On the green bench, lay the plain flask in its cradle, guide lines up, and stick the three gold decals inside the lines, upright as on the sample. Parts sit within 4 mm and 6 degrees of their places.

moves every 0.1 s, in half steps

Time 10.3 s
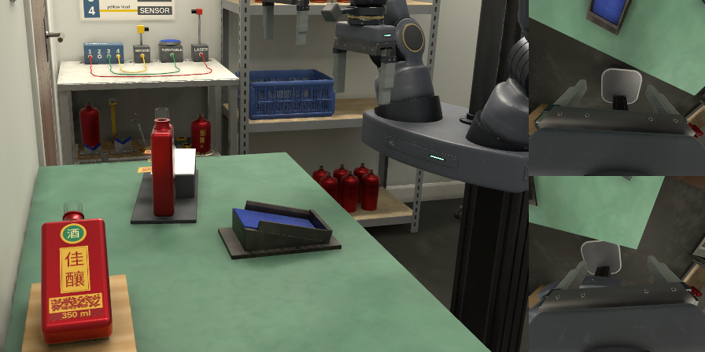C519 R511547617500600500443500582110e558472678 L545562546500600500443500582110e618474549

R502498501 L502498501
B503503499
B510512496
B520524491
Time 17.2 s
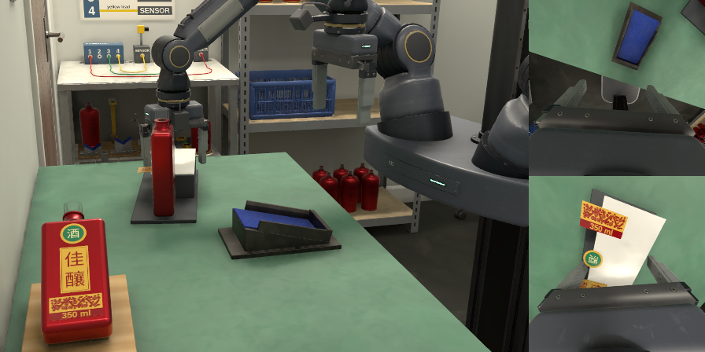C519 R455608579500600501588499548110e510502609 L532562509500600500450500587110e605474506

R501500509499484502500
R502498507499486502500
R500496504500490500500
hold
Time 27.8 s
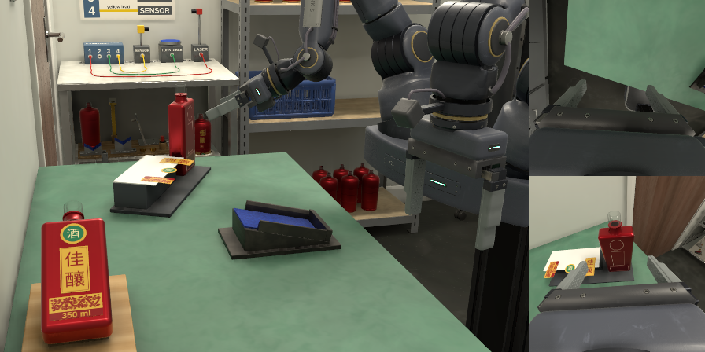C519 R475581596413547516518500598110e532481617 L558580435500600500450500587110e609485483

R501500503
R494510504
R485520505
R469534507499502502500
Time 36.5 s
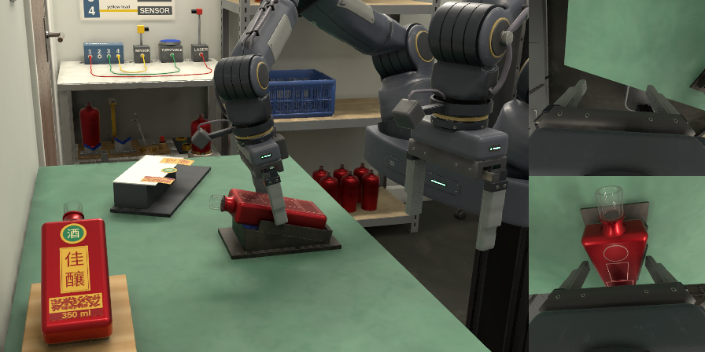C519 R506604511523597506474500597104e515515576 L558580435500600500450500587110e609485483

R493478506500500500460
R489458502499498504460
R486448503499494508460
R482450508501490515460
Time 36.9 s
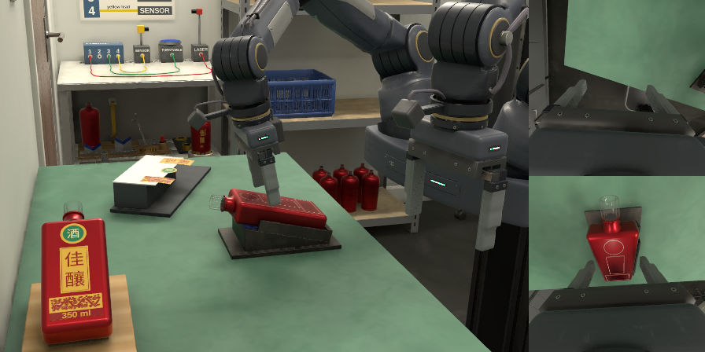C519 R503596511519598506472499596076e516512577 L558580435500600500450500587110e609485483

R479460516503484520460
R476470523503480525460
R475476527504478529462
R473482530504476529500
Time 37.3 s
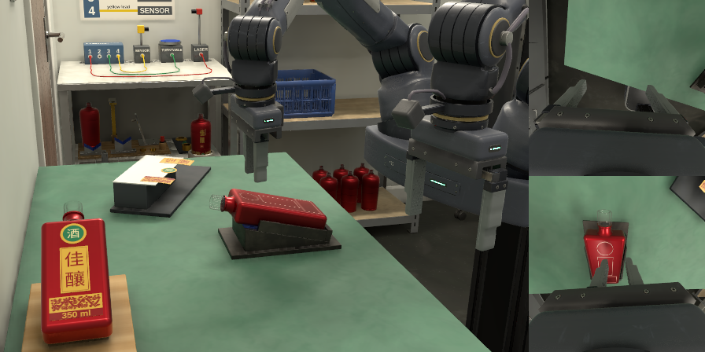C519 R498590516499599510459490591024e521504579 L558580435500600500450500587110e609485483

R474488535506476530500
R474492535508478529500e516474515
R476492536508478529500 L499496504500500500460
R476494536508478529500 L489492513499494502460
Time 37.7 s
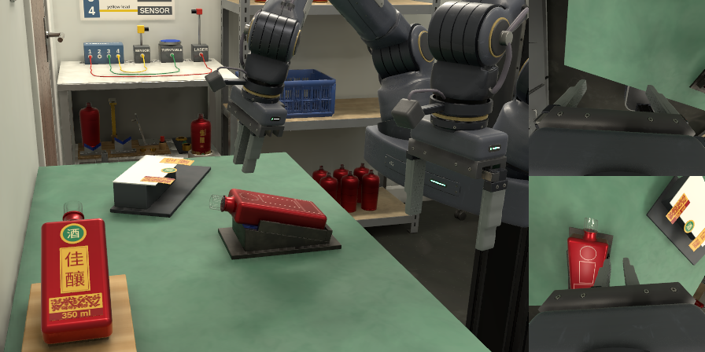C519 R492589523476596513448476582022e524497582 L558580435500600500450500586110e609485483

R477496538510478530500 L474486522499488502460
R477498536513478528500 L450478534499478504500
R476500536513478528500 L426472547498470506460
R477500536513480528500 L413474552500466506460
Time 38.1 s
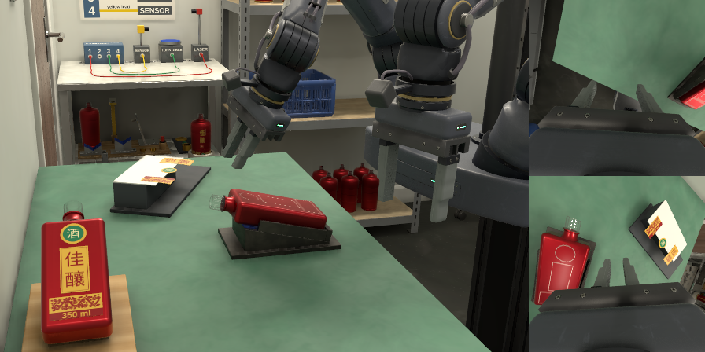C519 R487589530455588516442458570022e529492583 L546575443497600499435499576070e606484486

R479500537515482529500 L405476553500464506467
R479500537517482528500 L400482549499464508500
R477502536517482528500 L397486550501462509500
R477502536517482528500 L399490551501462509500
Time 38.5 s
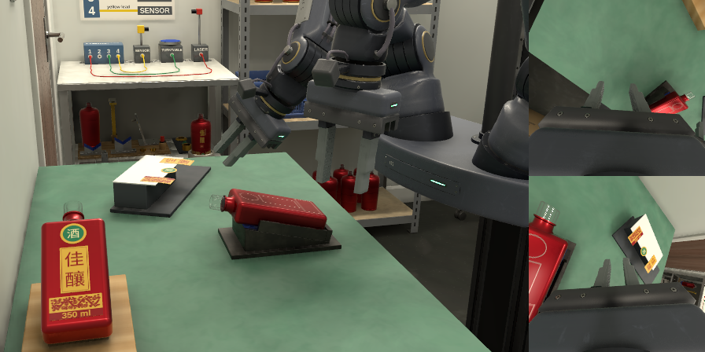C519 R482589537436574518445439556022e534490581 L525572453492600498417495556041e595486490

R479500537519482529500 L398492553501462509500
R482500536519484529500 L401498556501462509500
R482500536519484529500 L402500559503462510500
R482500536522486528500 L409504564503462508500
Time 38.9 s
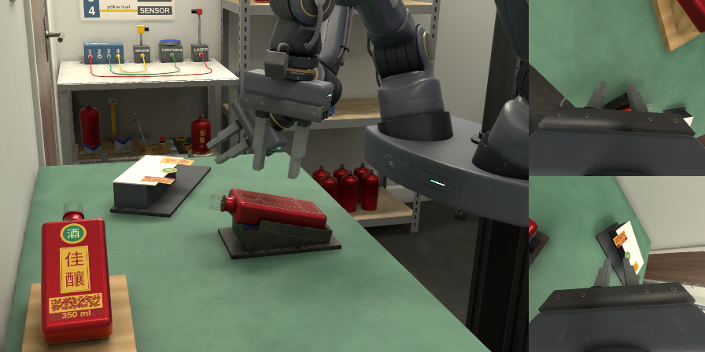C519 R478590544420557518453421540022e537491576 L503572464487599496406489531040e582490496

R482500536522488528500 L414506568503462508500
R483502534522488528500e500526468 L421510577503464510500
R483500534523488528500 L428514586503462510500
R482498536523490528500 L443516594505462510500
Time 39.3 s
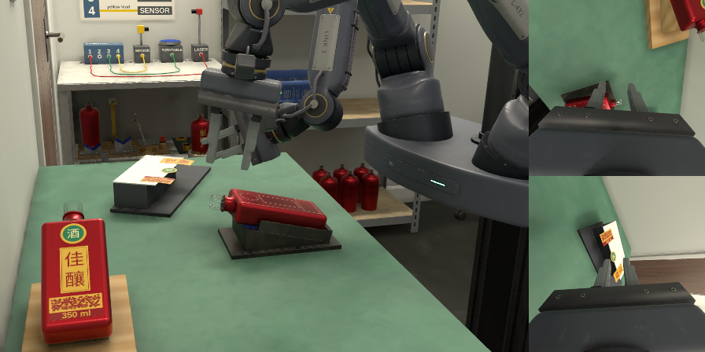C519 R473590551409536518468408522022e538495570 L487575481483598495402483504040e571496505

R483496534522490528500 L458518598505464510500
R485496533522492528500 L475518598505466510500
R487496529520494525500 L486518593505468508500
R490496522516496519500 L496514571504474506500
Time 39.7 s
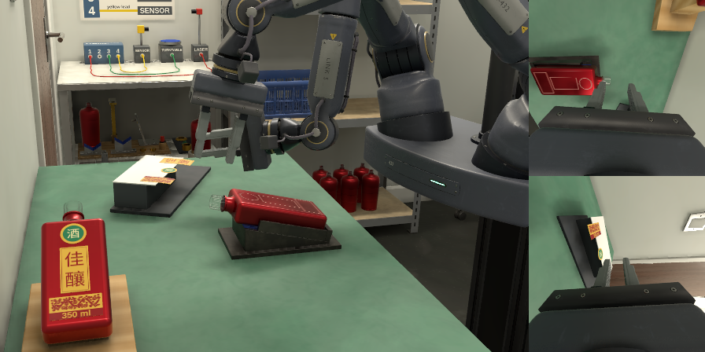C519 R470589557403516517485401506022e539503562 L481579501478597493405477480040e567495517

R494496515512498513500 L501508548503484503500
L501504524501492503500
R501498503 L503500508
hold
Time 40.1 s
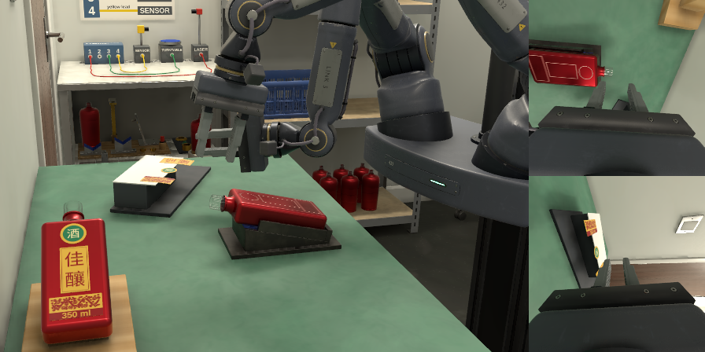C519 R469589559402511517489401502022e539506559 L482580505477597493406476474040e567494521

hold
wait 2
R499508502
R497522501
R492540503
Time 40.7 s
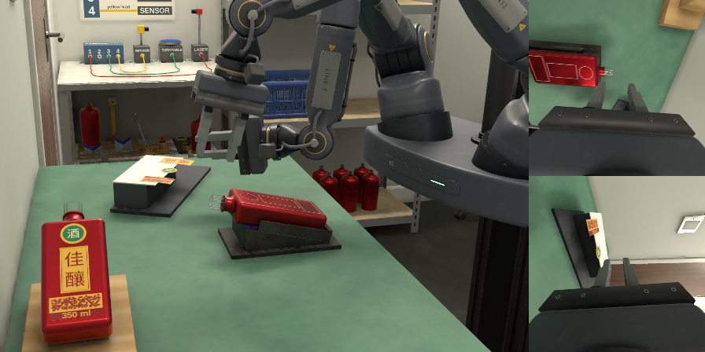C519 R469591559402512517489401502022e538508559 L482580505477597493406476475040e567494521

R486552503
R476552506
R467546507
R466528506
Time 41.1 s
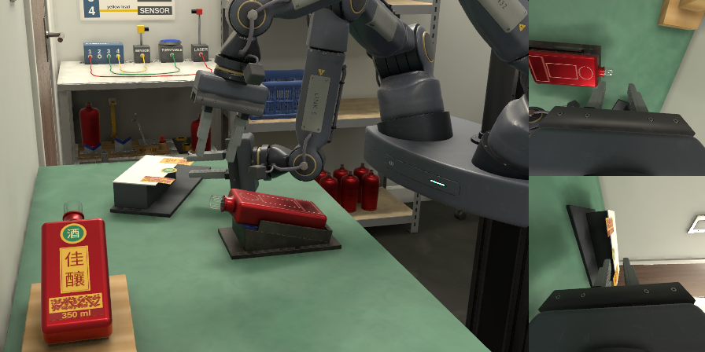C519 R464602560402511517489401502022e533518556 L482580505477597493406476475040e567494521

R466514506
R472502506
R476500506
R486498503
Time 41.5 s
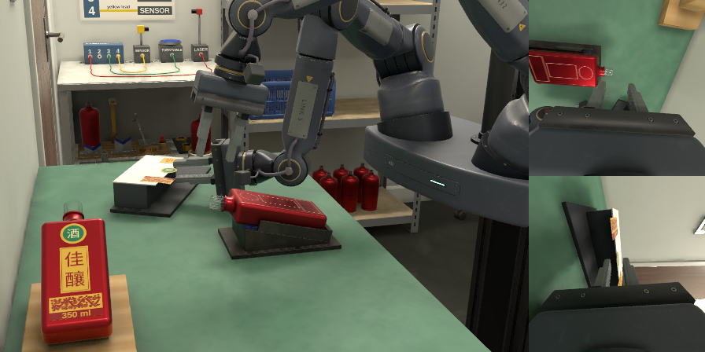C519 R458604561402511517489401502022e530520557 L482580505477597493406476475040e567494521

R493498502
hold
hold
R502498501500500500478
hold
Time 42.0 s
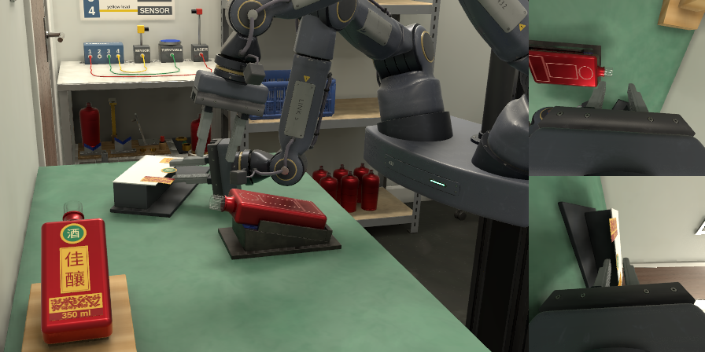C519 R456604561402512517489401502022e529520557 L482580505477597493406476475040e567494521

hold
hold
hold
hold
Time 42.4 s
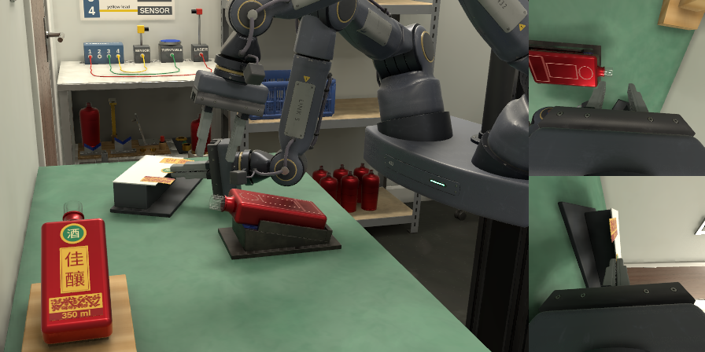C519 R456604561402511517489401502001e529521557 L482580505477597493406476475040e567494521

hold
R504496501
R504494501
R504486501
R506478502
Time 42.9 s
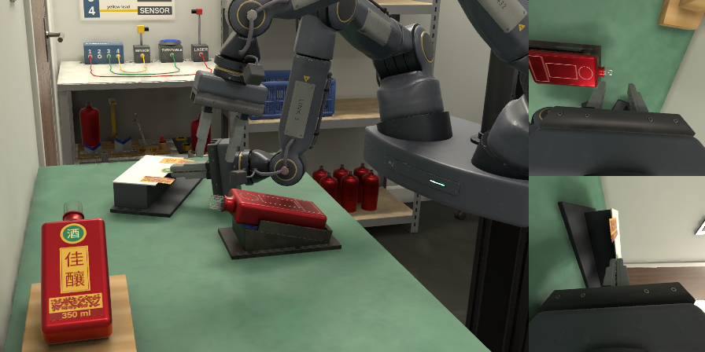C519 R456604561402512517488401502001e529520557 L481580505477597493406476475040e567494521

R508462501
R513448499
R511444498
R509440499
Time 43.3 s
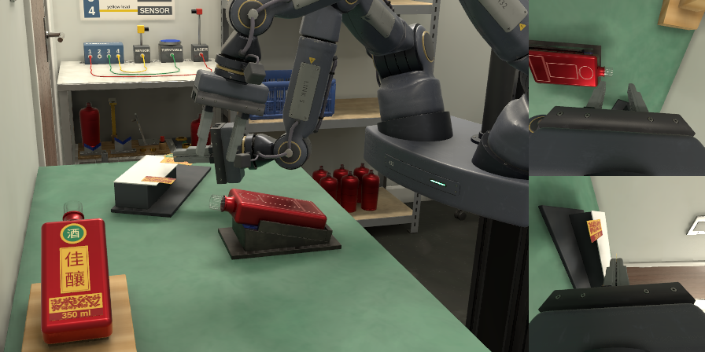C519 R458594561402512517489401502000e532511560 L482580505477597493406476475040e567494521

R506450500
R506462500
R504480501
hold
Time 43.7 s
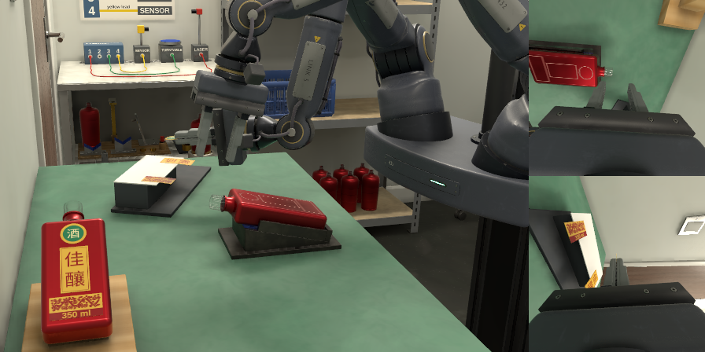C519 R459587561402512517488401502000e535504563 L482580505477597493406476475040e567494521

hold
hold
hold
R503498499
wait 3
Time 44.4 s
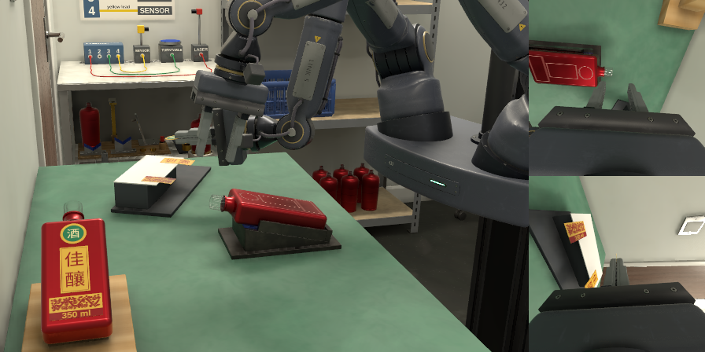C519 R459587560402512517489401502000e535505563 L482580505477597493406476475040e567494521

R513496488500498500500
R528494472501494496500
R546492451501488492500
R563488436500484489500
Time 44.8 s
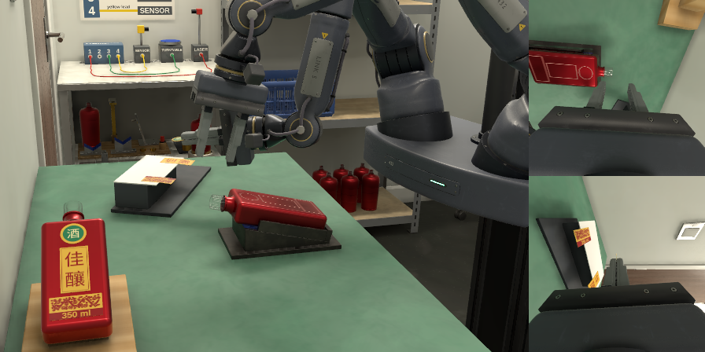C519 R464586555402514512486401501000e538502563 L482580505477597493406476475040e567494521

R574484425500482489500
R580484421501480487500
R580484421501478487500
R580484419501478487500
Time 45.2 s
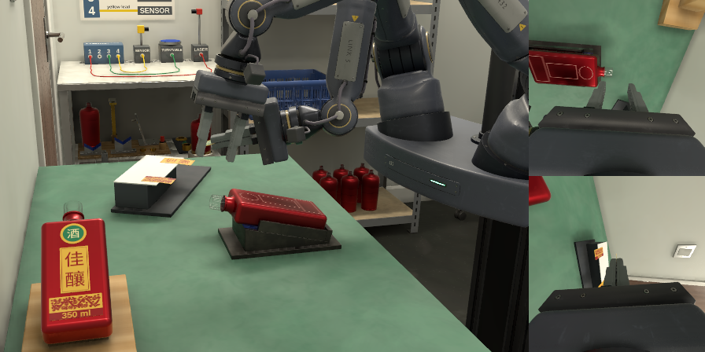C519 R480583539403523498477403498000e548495563 L482580505477597493406476475040e567494521

R578486419501478487500
R578492414501478487500
R572504414500480489500
R559516418500480489500
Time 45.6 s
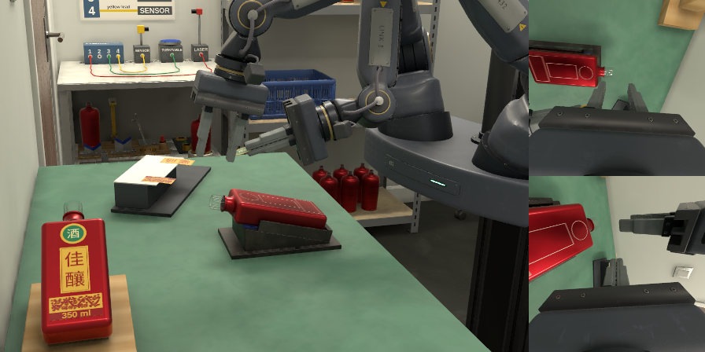C519 R496582521407532484469405494000e555492563 L482580505477597493406476475040e567494521

R535532432501482492500
R514542447500486494500
R497544469
R490536488
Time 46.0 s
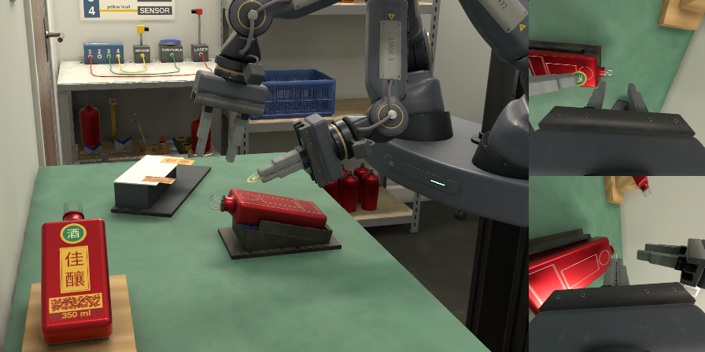C519 R500590509410536475465407490000e555498558 L482580505477597493406476475040e567494521

R492524499
R496512500
hold
R499500502
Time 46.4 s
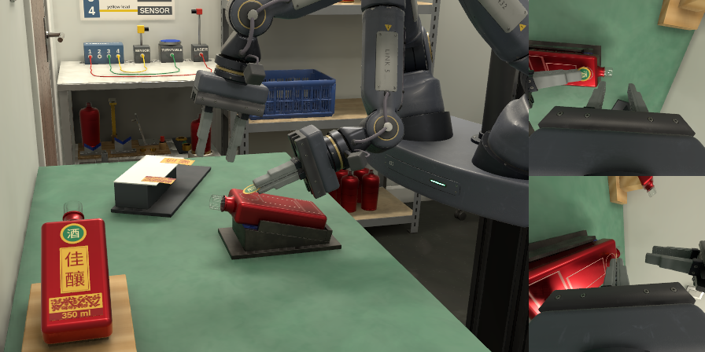C519 R498593508410536475465407490000e554501556 L482580505477597493406476475040e567494521

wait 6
R501498503
hold
hold
hold
L507508503
R499500502 L514518503
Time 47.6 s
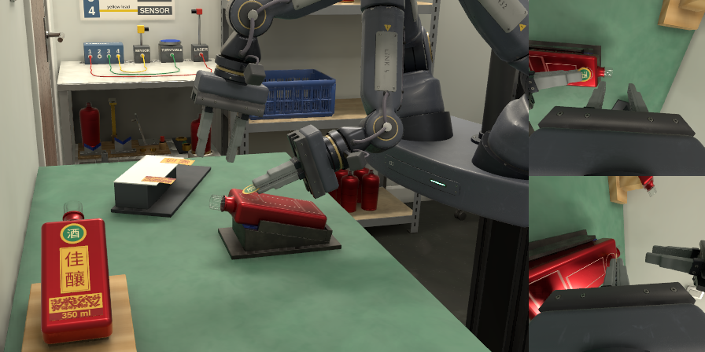C519 R498593509410536475465407490000e554501556 L482580505477597493406476475040e567494521

R497502501501500498500 L524532505502500501500
R497504501501502498500 L528542506
R497502501 L526546506
L518542505
